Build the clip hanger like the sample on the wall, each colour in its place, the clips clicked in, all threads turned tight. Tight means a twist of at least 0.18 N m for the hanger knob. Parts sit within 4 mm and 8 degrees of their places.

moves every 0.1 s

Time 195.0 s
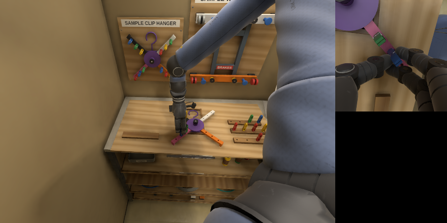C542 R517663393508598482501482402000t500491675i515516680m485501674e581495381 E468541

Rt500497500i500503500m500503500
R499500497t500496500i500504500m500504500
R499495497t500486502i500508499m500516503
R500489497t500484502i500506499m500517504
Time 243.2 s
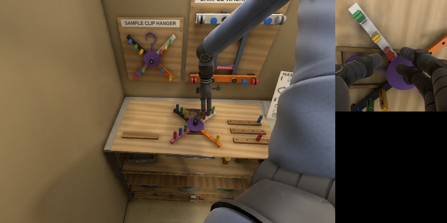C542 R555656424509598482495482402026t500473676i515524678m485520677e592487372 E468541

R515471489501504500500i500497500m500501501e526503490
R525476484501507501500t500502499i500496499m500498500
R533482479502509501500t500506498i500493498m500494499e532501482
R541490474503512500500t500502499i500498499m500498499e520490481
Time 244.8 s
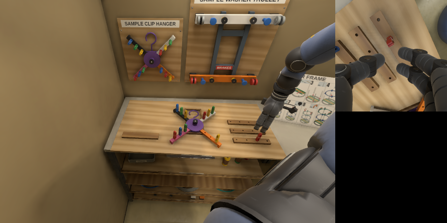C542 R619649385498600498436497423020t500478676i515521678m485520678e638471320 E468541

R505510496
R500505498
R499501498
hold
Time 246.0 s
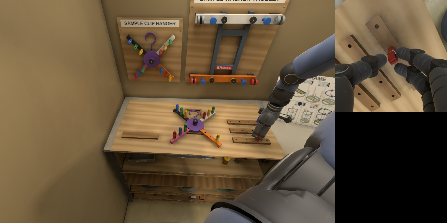C542 R621664384500600497434498425012t500481676i515516678m485516678e642482327 E468541

R499501498t500504500i500495500m500494500
Rt500504501i500495500m500494500
R500499499t500501501i500498500m500494500
R500495499t500511495i500491496m500492496
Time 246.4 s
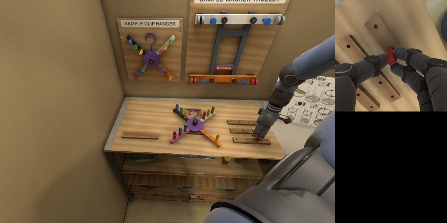C542 R621664384500600498434498424004t500484677i515513679m485509679e642482328 E468541

R499491499t500523487i500481491m500484491
R497485499500501500500t500531481i500474486m500479487
R493480499500503500500t500527484i500473486m500484491
R485478500499506500500i500471485m500486492
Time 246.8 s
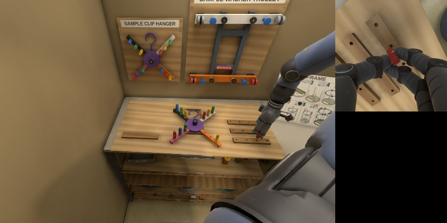C542 R620660384500600497433498425000t500490674i515514678m485499673e641478325 E468541

R477479501498509501500t500525486m500486493e497505510
R466484502498514502500e497511515
R457489502497518502500e502520519
R450495503496520502500e506529524
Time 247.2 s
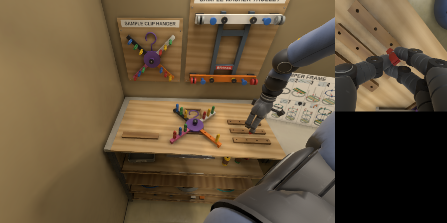C542 R606652386497600495419495441000t500490674i515513678m485499673e640477325 E468541

R446498504496521503500e507534527
R444500503497523504500e508538527
R445500503497523504500e508539526
R447500503497522504500e508540526
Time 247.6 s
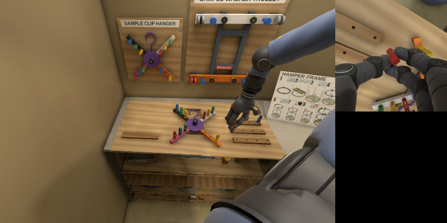C542 R582651388491599492405489471000t500490674i515513678m485499673e642486332 E468541

R451500502498520504500e506540525
R459501501499517503500
R468502501499513503500
R478501500499509503500
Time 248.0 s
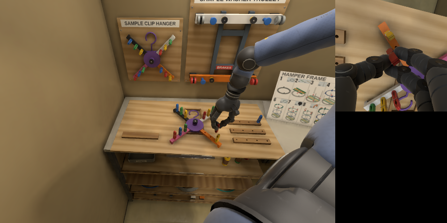C542 R564652389485599492401485497000t500490674i515513678m485499673e644497338 E468541

R487501499500505502500i500470484
R494500499
hold
hold
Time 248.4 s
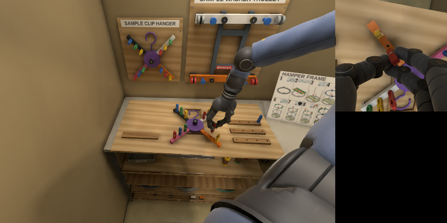C542 R561652390483598493401483501000t500490674i515513678m485499673e645500339 E468541

hold
R499504498499500500500
R499508497499501499500
R498514497t500524487
R498518498499500499500
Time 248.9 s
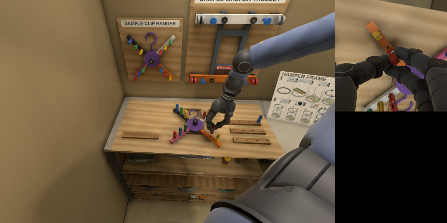C542 R560655390484598492401484502000t500490674i515513678m485498673e645503342 E468541

R499518498
R500517498e497522515
R500515498e498520513
R500513498
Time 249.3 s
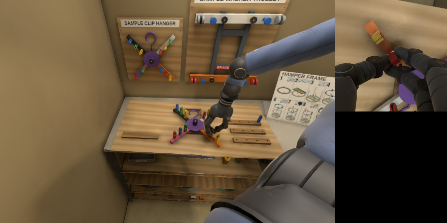C542 R560663389484598490401485502000t500490674i515513678m485498673e644508346 E468541

R500513498t500527484i500473487
R500514498
R500514498
hold
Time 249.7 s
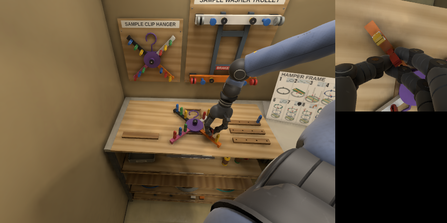C542 R561664391484598490401484502000t500492672i515514677m485499673e645510347 E468541

Rt500524487
R499512498501500499500
hold
hold
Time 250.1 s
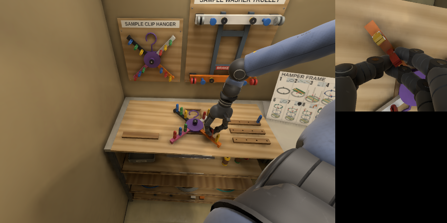C542 R561664391485598490401485502000t500492672i515514677m485499673e644510348 E468541

R499507498
R499503498
R499499498
R499495498
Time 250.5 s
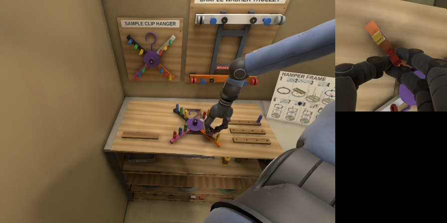C542 R560663390485598490401485502000t500491673i515514678m485499673e644509346 E468541

R499495498
hold
Rt500526485
hold
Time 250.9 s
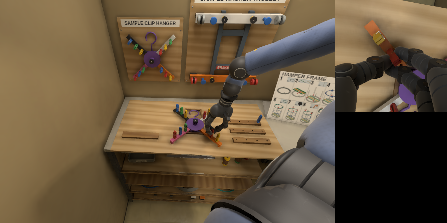C542 R560662389485598491401485502000t500491673i515514678m485499673e644508345 E468541

hold
R500502498t500520489i500478490m500490494
R500504498t500507497i500492497m500496498
Rt500499500i500501500m500501500
